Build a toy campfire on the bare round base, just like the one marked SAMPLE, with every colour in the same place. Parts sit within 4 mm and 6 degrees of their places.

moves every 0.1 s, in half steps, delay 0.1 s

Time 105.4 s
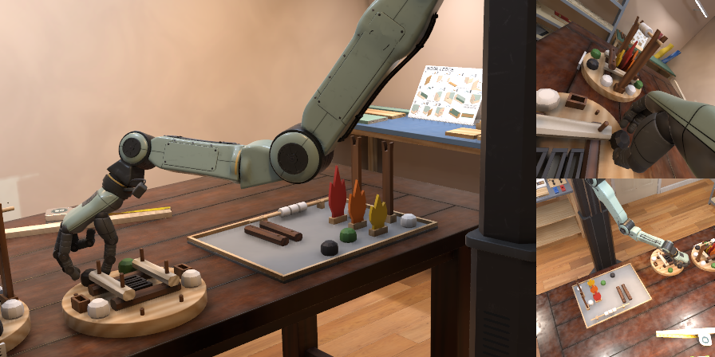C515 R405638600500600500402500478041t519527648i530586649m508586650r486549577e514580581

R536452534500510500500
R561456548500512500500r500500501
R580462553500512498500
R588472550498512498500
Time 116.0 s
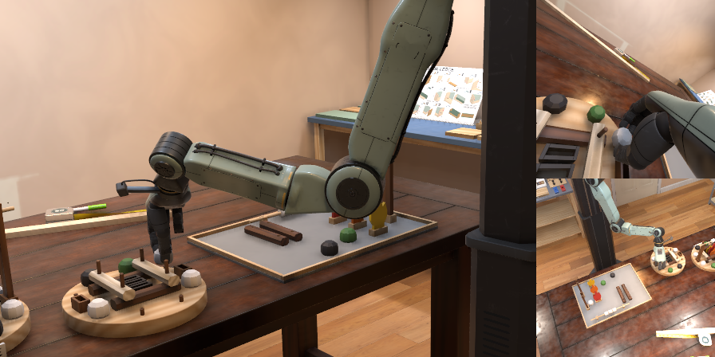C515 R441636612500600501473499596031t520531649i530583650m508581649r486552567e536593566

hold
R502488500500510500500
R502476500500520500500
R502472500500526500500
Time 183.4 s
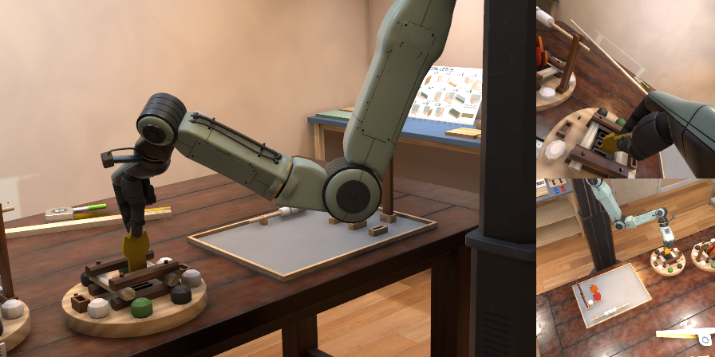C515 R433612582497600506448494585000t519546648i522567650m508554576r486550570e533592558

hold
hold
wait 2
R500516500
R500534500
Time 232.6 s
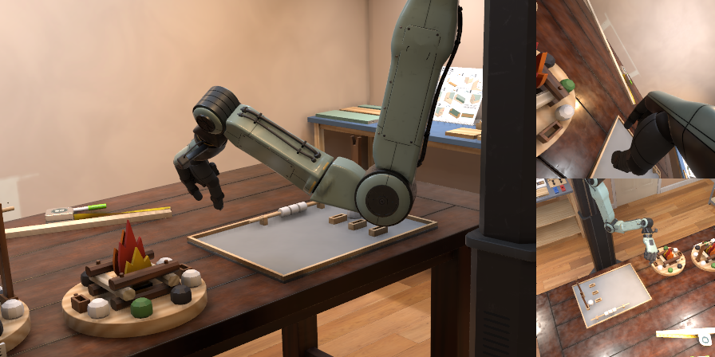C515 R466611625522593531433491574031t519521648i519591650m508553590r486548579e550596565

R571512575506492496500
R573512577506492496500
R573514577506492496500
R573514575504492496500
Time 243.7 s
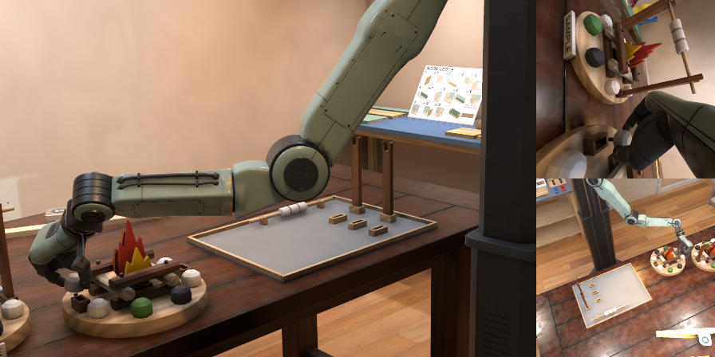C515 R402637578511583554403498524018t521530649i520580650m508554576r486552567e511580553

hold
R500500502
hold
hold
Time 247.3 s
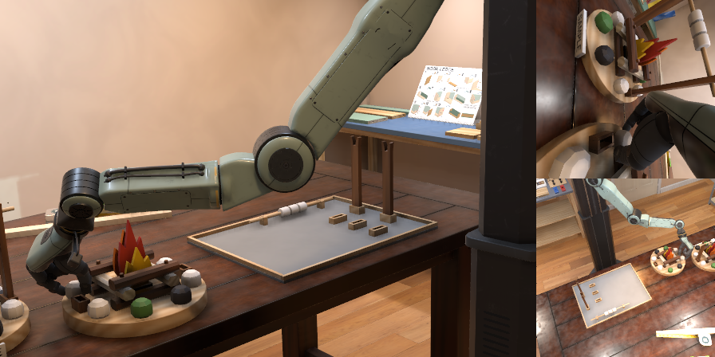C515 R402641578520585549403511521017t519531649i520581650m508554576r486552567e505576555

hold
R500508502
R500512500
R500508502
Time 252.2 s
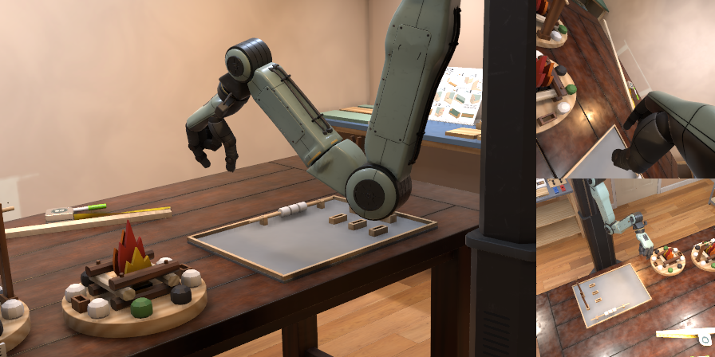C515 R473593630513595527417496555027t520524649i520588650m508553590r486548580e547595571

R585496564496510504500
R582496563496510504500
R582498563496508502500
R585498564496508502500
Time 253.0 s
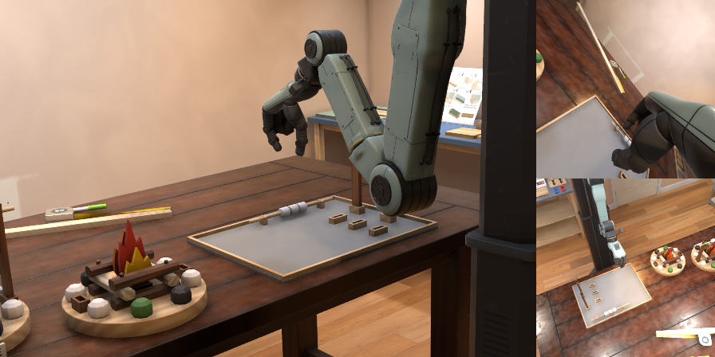C515 R510592658509598517425495566027t520524649i520588650m508553590r486548580e559596576

R584496562494510502500
R583498565494510502500
R583498565496508502500
R585498564496508502500
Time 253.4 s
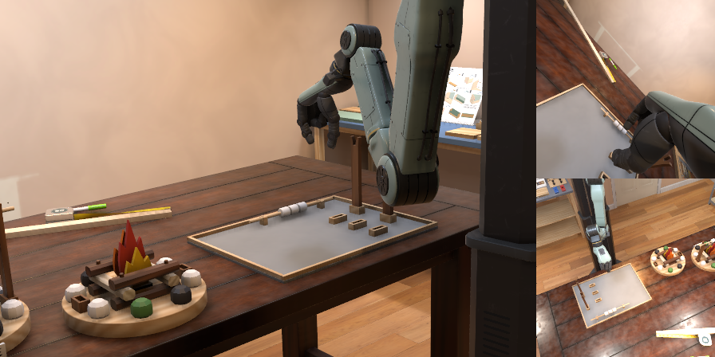C515 R529592671506599512430496571027t520524649i520588650m508553590r486548580e562595585

R584496562494510502500
R584496562494510504500
R582496563494508504500
R582498563494508502500
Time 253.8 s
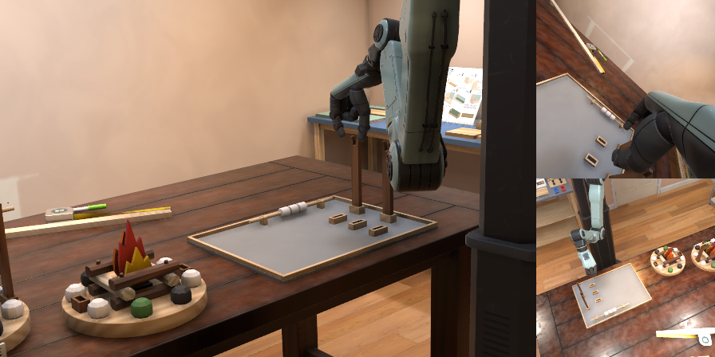C515 R548591685503600507434497575027t520524649i520588650m508553590r486548580e568592596

R583500565494510504500
R580502561494512504500
R561512546496508502500
R538520529498504500500
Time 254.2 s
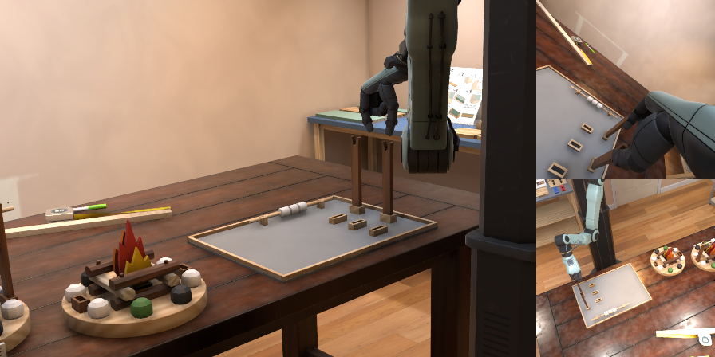C515 R567591698500600501440499580027t520524649i520588650m508553590r486548580e576586607

R517514513
R502504502
hold
hold
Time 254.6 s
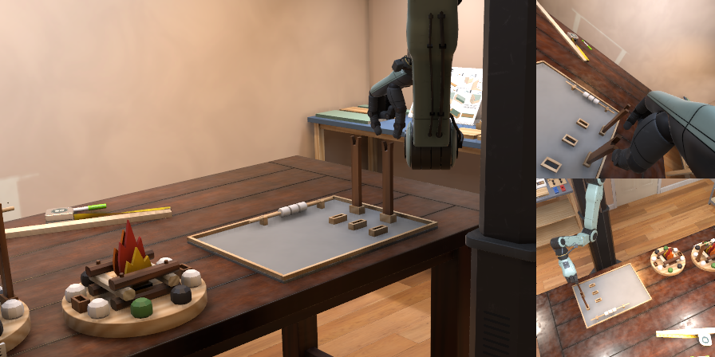C515 R570594701500600501441499581027t520524649i520588650m508553590r486548580e578585609

hold
R500518500
R498538500500502500500
R498550498
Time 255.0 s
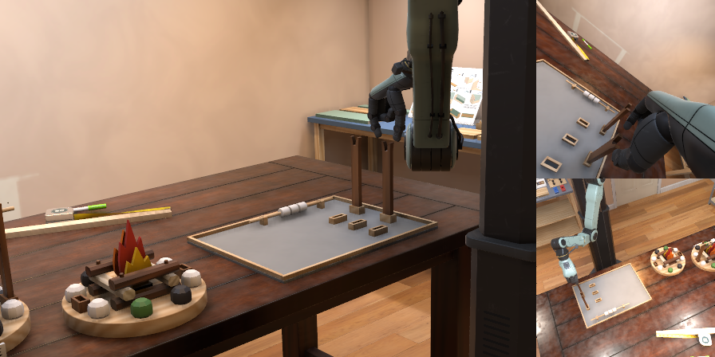C515 R570597701500600501441499581027t520524649i520588650m508553590r486548580e578585608

R498552498
R500542500
R500530498
R500514500
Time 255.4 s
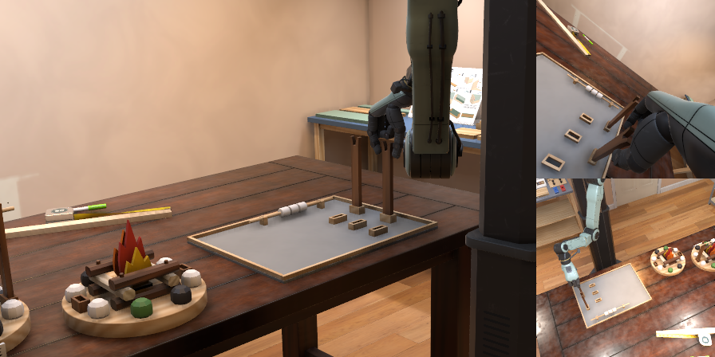C515 R570607701500600500442499581027t520524649i520588650m508553590r486548580e577588604

R500504500
hold
hold
Rt500504500i500497500
Rt500505500i500495500
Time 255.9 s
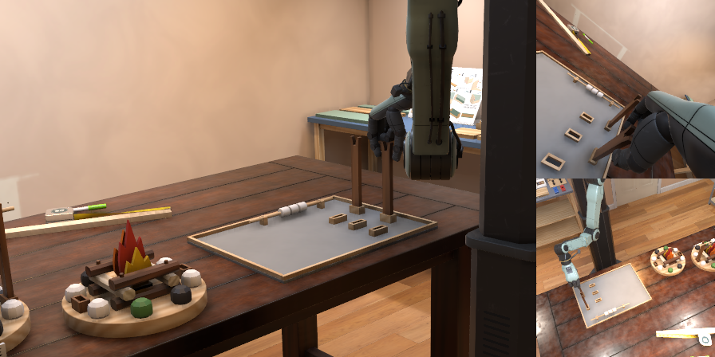C515 R570608701500600501442499581027t520524649i520588650m508553590r486548580e577588603

Rt500505500
Rt499504500i500495500
Rt499504500i500495500
Rt500504500i501495500
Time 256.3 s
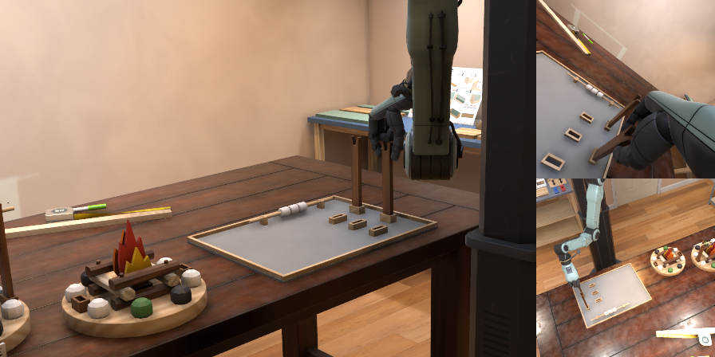C515 R570608701500600501442499581019t520530649i520583650m508553590r486548580e577588603

Rt500504500i500495500
Rt500504500i500495500
Rt500504500i500495500
Rt501504499i501495499m500500499
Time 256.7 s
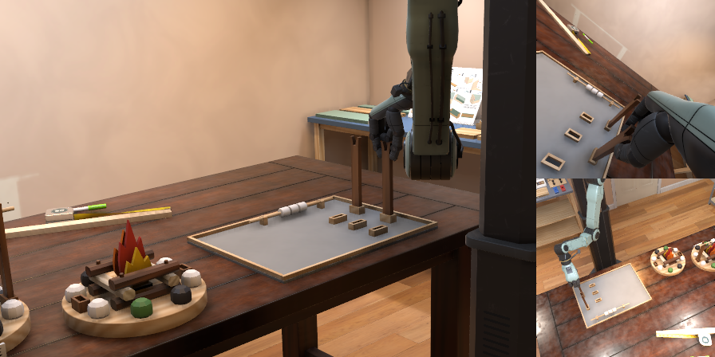C515 R570608701500600501442499581012t519534649i520577650m508553590r486548580e577588603

Rt501514496i502487496m500499497r500500497
Rt502523493i504478492m500499496r500500496
R500496500t502525491i504477491m500500496
R500486500t503526491i504475491m500500496r500500497
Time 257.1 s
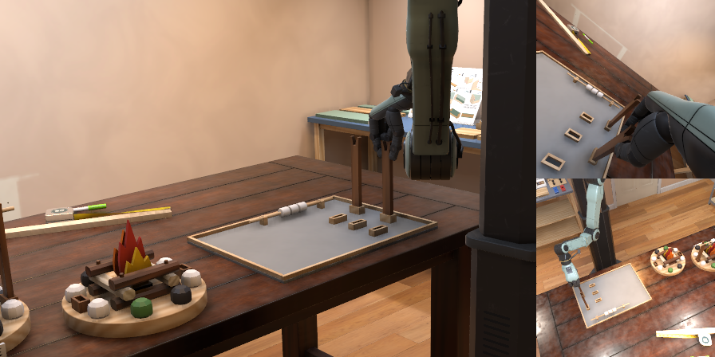C515 R570608701500600501442499581009t519536649i521575650m508552587r486548577e577588603

R500474500m500500496r500500497
R500464500t503525492m500500496r500500497
R489454493m500500496r500501497
R469444480m500500496r500501497
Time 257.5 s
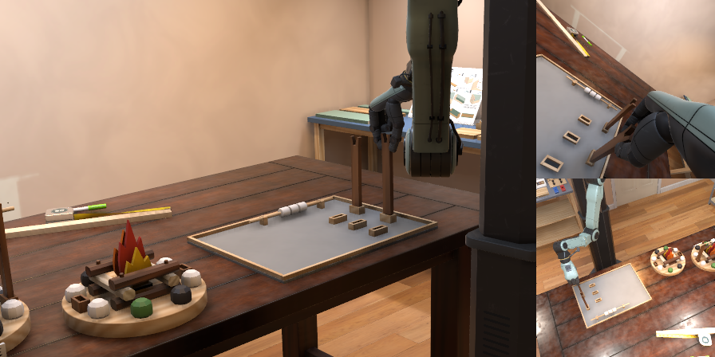C515 R570602701500600501442499581009t519536648i521575650m508553581r486549573e577587605

R444448468
R423464457m500501497r500501497
R412478450
R410486448
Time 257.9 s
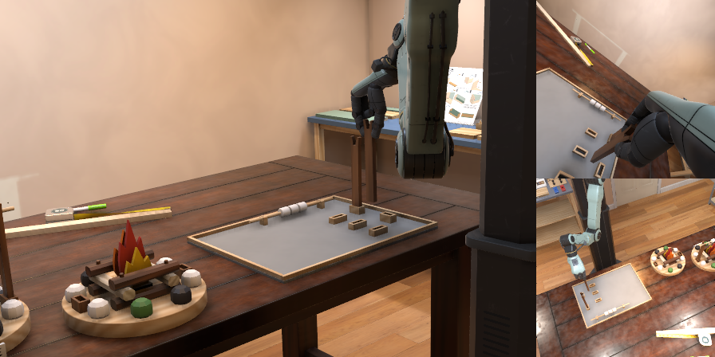C515 R556592693500600501442499581009t519536648i521575650m508553577r486550569e573588604

R410490448m500501499r500502498
R410490448
R410490448
R410490448
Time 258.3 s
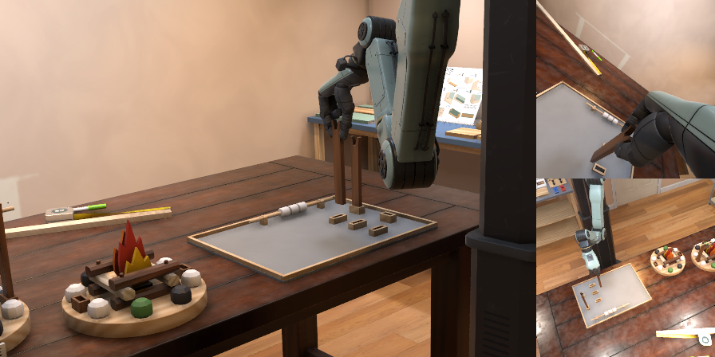C515 R535589682500600501442499581009t519536648i521575650m508554576r486552567e565591598

R410490448
R410490448
R410490448
R410490448
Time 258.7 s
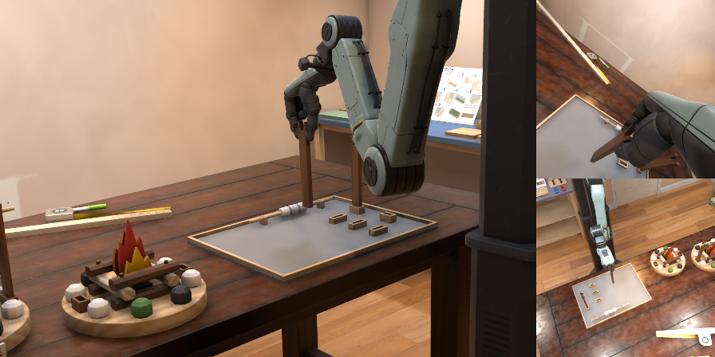C515 R515587670500600501442499581009t519536648i521575650m508554576r486552567e558592593

R410490448
R410490448
R410490448
R410490448
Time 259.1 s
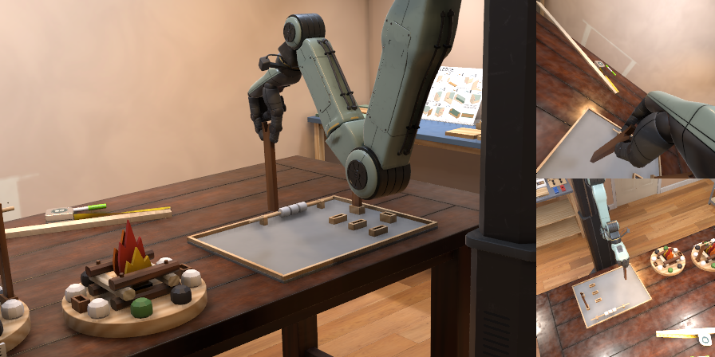C515 R495585659500600501442499581009t519536648i521575650m508555576r486552567e549592589

R410490450
R412490450
R410490448
R410490448
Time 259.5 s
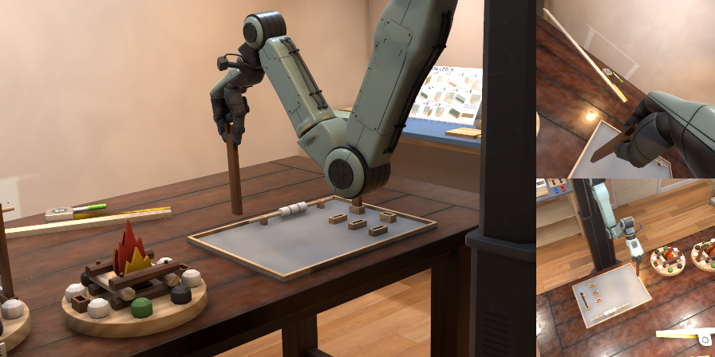C515 R474583648500600501442500581009t519536648i521575650m508554576r486552567e539590587

R410490448
R410490448
R412490446
R414490442
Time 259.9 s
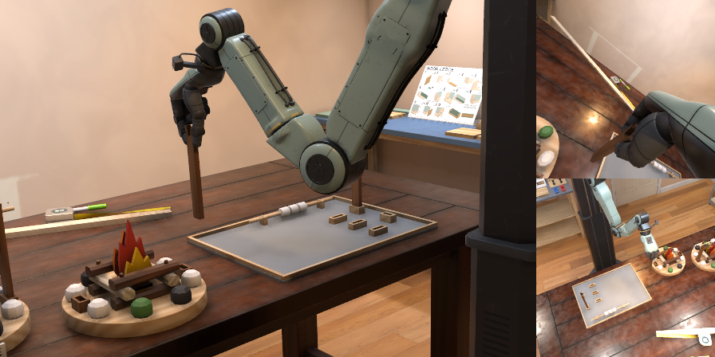C515 R454581636501600501442500581009t519536648i521575650m508554576r486552567e528586585

R420490437
R423490431
R429490425
R434490420
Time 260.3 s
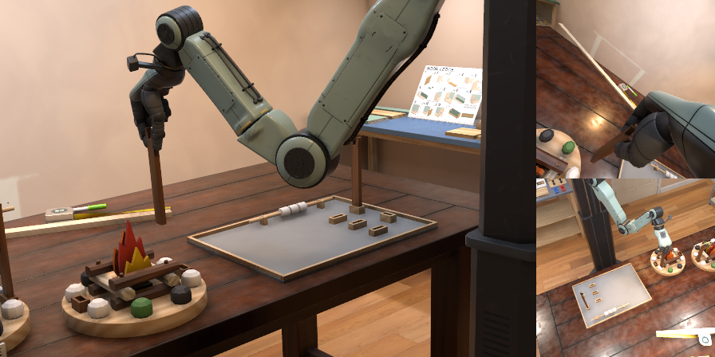C515 R436579622500600501442500581009t519536648i521575650m508554576r486552567e516582579

R440488416
R448490411
R454492409
R458490407500498502500
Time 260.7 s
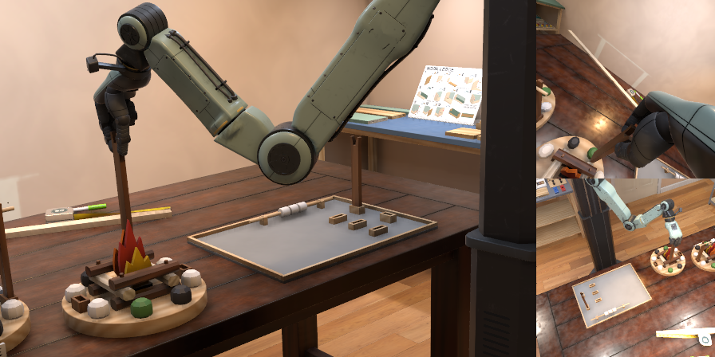C515 R422577603500600501442500581009t519536648i521575650m508555576r486552567e508577571

R459494405
R461500404
R464512408
R464528412
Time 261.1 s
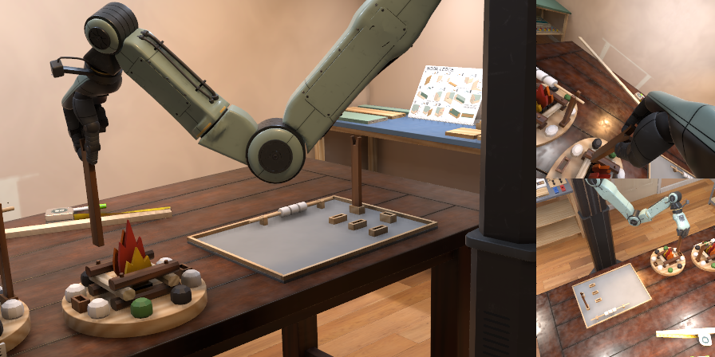C515 R413576582500600501441499581009t519536648i521575650m508554576r486552567e502574561

R471542432
R485548461
R495538486498500502500
hold
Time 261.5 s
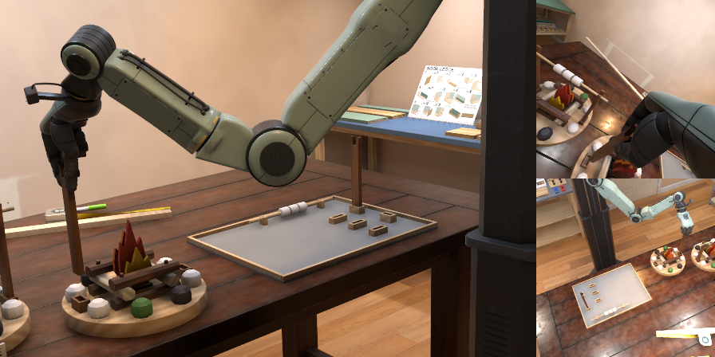C515 R408586569500600501441499581009t519536648i521575650m508554576r486552567e502573553

R502502502
hold
hold
Rt504525492r500499504
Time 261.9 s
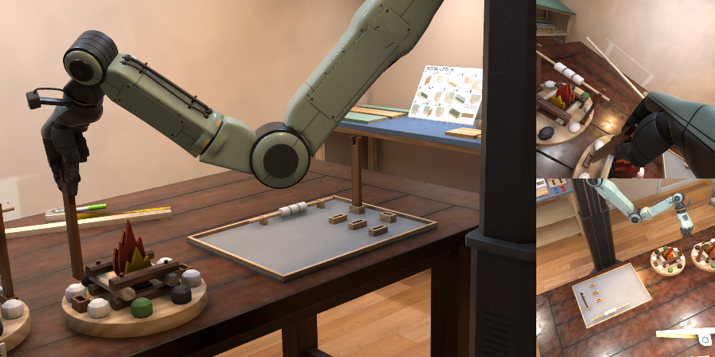C515 R408587569499600501441499581009t519536648i521575650m508554576r486552567e503574553

hold
Rr500498503
Rr500498502
Rr500498501
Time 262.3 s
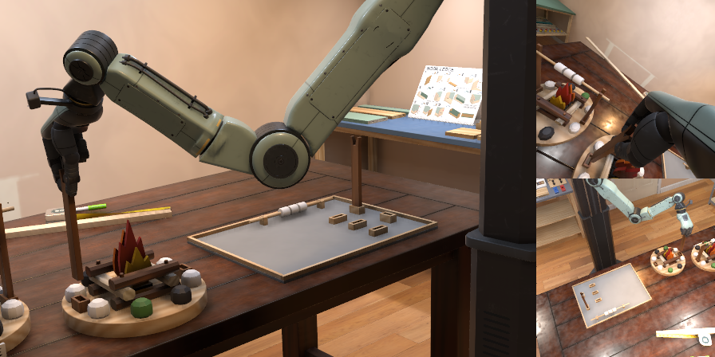C515 R408587569499600500441499581009t520536648i521575650m508554576r486550571e503574553

Rr500498502
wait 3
R500518502
R500538502500498500500
R500544500
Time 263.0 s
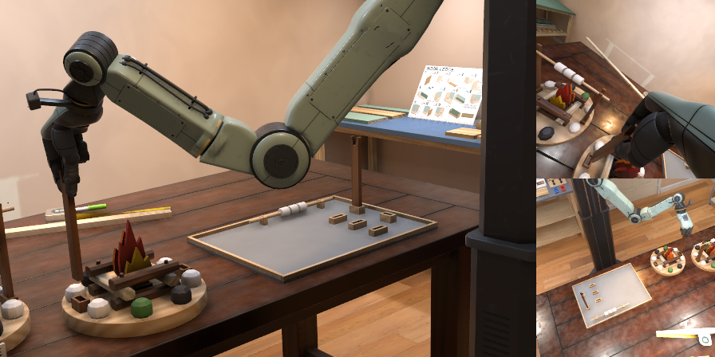C515 R408588569499600500441499581009t520536648i521575650m508554576r486548573e503575553

R500538500500498500500
R500528500
R500520502
hold
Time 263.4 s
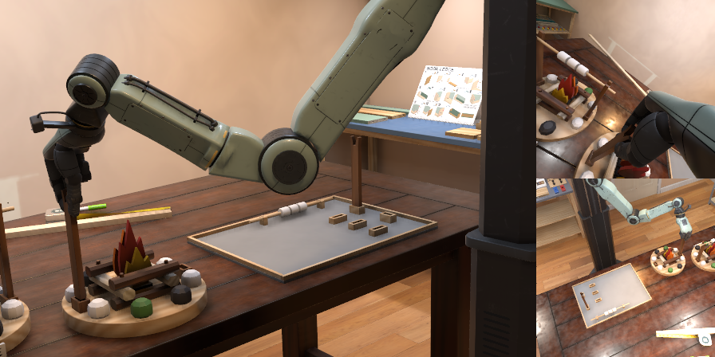C515 R408597569500600500440499580009t520536648i521575650m508554576r486548573e507577554

R502508500
hold
hold
R500496502
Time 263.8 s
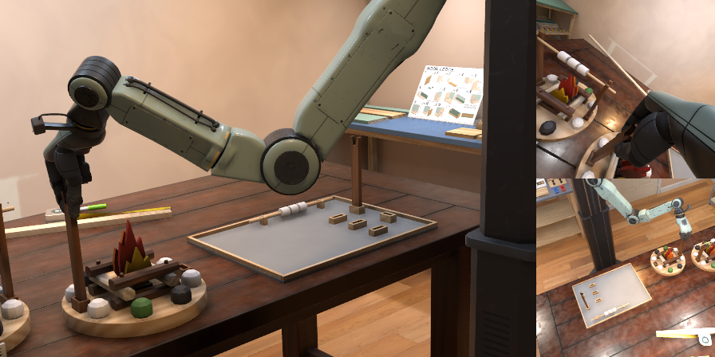C515 R408597569499600500440499580009t520536648i521575650m508554576r486548573e507577554

R500482502
R498460500
R500444500
R502444498502500500500
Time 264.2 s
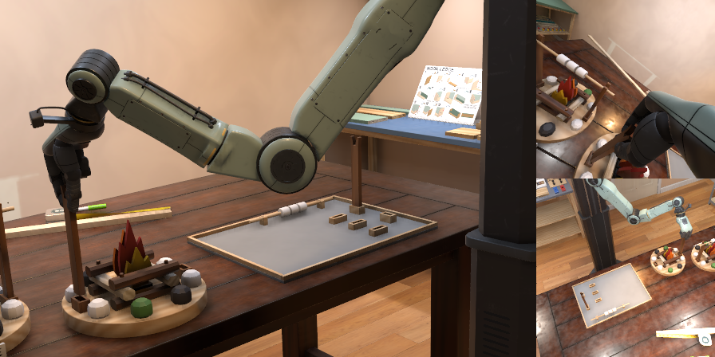C515 R407594569499600500440499580009t520536648i521575650m508554576r486548573e505576554

R502458498
R500490498
R500514500
R500516500
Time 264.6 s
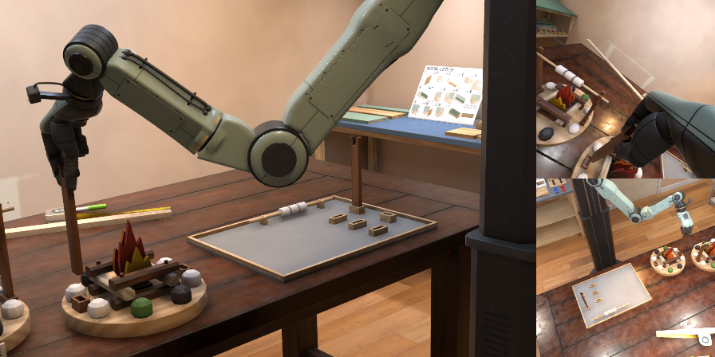C515 R408585569499600501440498580009t520536648i521575650m508554576r486548573e502574553

hold
hold
hold
hold
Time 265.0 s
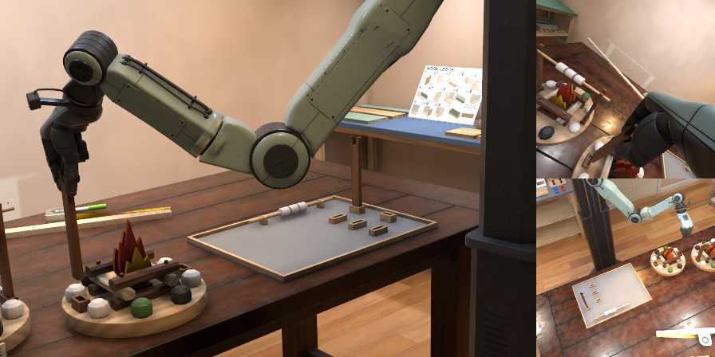C515 R408587569499600501440499580009t520536648i521575650m508554576r486548573e503574553

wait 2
R500520502
R500540502500498500500
R500544500
R500538500
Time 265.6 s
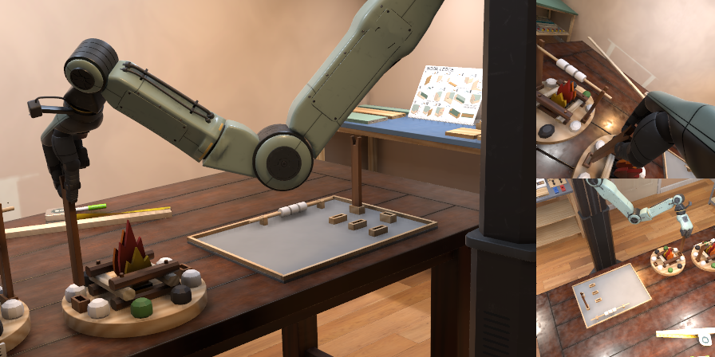C515 R407591569500600501440499580009t520536648i521575650m508554576r486548573e505576554

R502528500
R502520500
hold
hold
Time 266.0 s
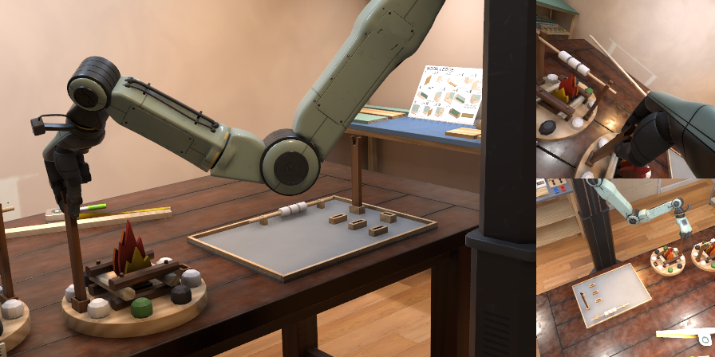C515 R407597569499600501439498580009t520536648i521575650m508554576r486548573e507577554

hold
R498498502
R500482500
R500460500
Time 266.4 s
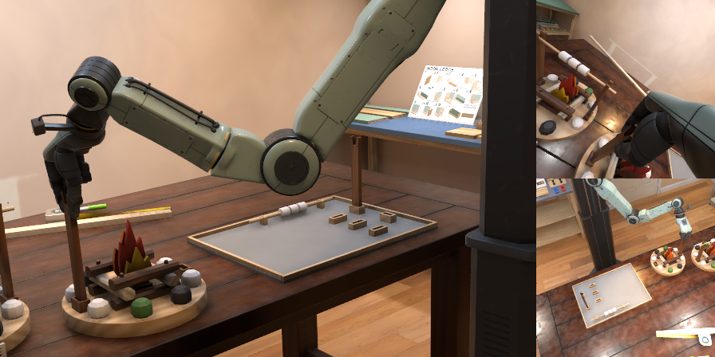C515 R408597569499600501439499580010t520536648i521575650m508554576r486548573e507577554

R500444500
R502446500
R502458500
R500488500
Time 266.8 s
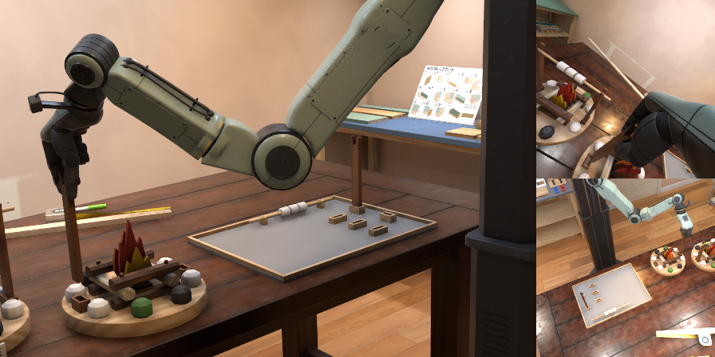C515 R408587569499600501440498580010t520536648i521575650m508554576r486548573e503574553

R500514500
R500516500
hold
hold
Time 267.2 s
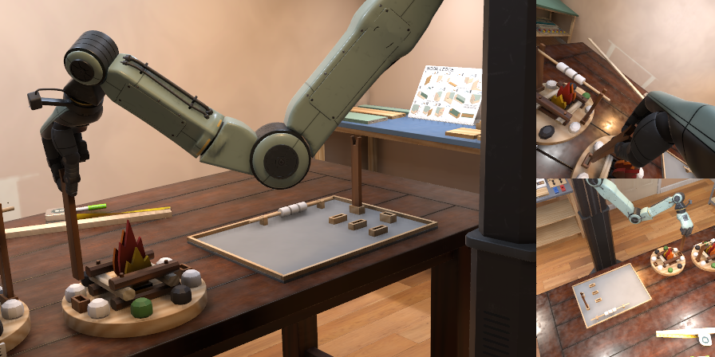C515 R408587569499600501439499580010t520536648i521575650m508554576r486548573e503574553

hold
hold
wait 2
R500520500
R500540500
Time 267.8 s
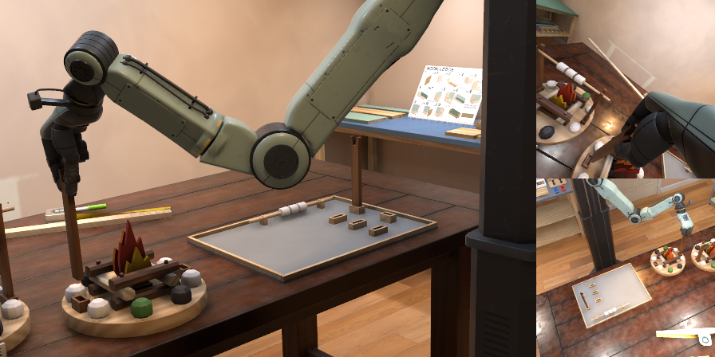C515 R407587569499600501439498580010t520536648i521575650m508554576r486548573e503574553

R500546502500498500500
R500538502
R500528500
R500520500
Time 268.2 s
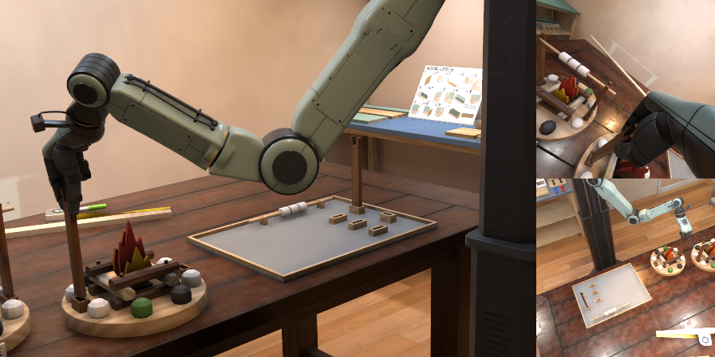C515 R407597569500600501439499579009t520536648i521575650m508554576r486548573e506577554

hold
hold
hold
R500498500
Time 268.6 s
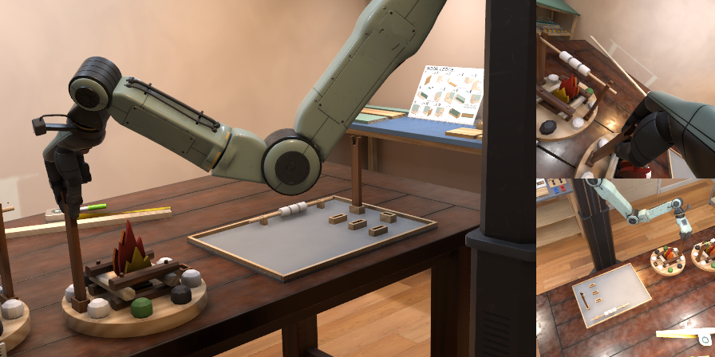C515 R407597569499600501439498579009t520536648i521575650m508554576r486548573e507577554

R502484500
R500460500
R500444500
R502446500
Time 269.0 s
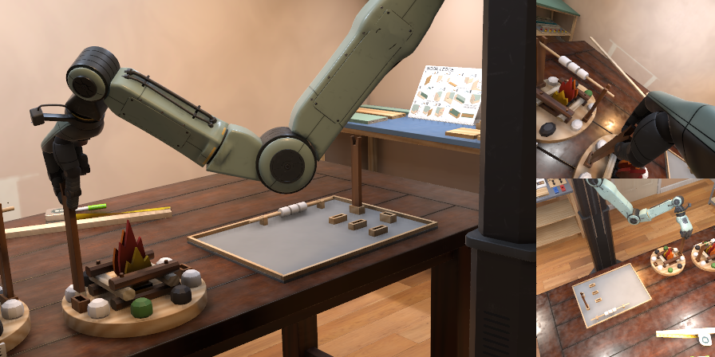C515 R407591569499600501439498579009t520536648i521575650m508555576r486548573e506576554

R502458500
R500488500
R500514500
R500516500
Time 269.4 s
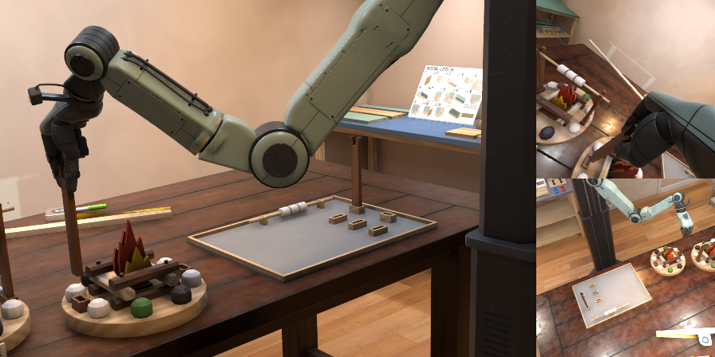C515 R408586569499600501439499579009t520536648i521575650m508554576r486548573e503574553

hold
hold
hold
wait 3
R500520502
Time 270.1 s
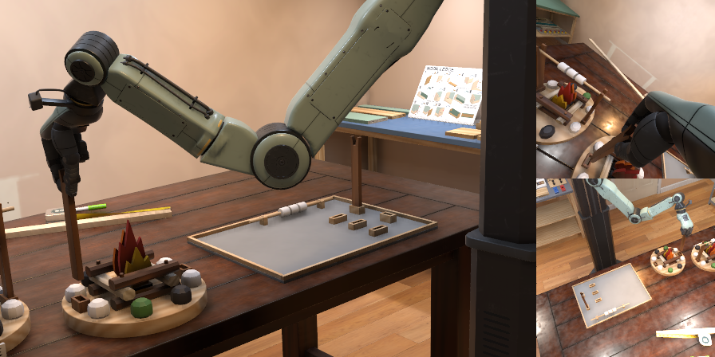C515 R408587569499600501439499579009t520536648i521575650m508554576r486548573e503574554

R500540502
R500544502
R500538500
R500530500
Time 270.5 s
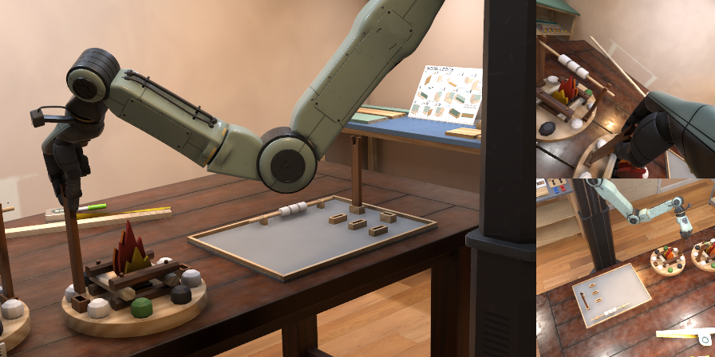C515 R407595569500600501439499579009t520536648i521575650m508554576r486548573e506576554

R500520500
R502512500
hold
hold
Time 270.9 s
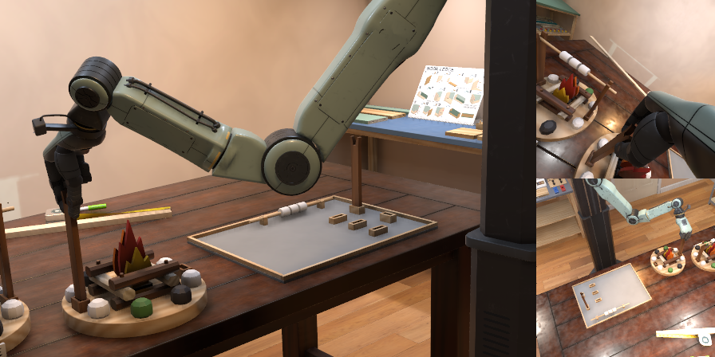C515 R408597569499600501439498579009t520536648i521575650m508554576r486548573e507577554

R500504502
R500496502
R500496500
hold
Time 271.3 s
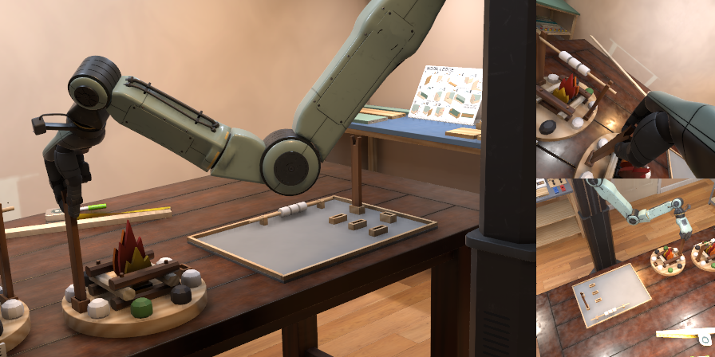C515 R407597569499600501439499579009t520536648i521575650m508554576r486548573e507577554

hold
hold
hold
hold
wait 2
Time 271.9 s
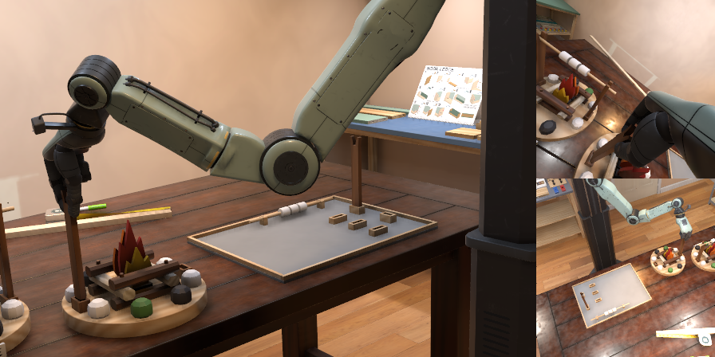C515 R407596569499600501439499579009t520536648i521575650m508554576r486548573e507577554

R500500500
R500502500
R500504500
R502504500
R502504500
R500504500
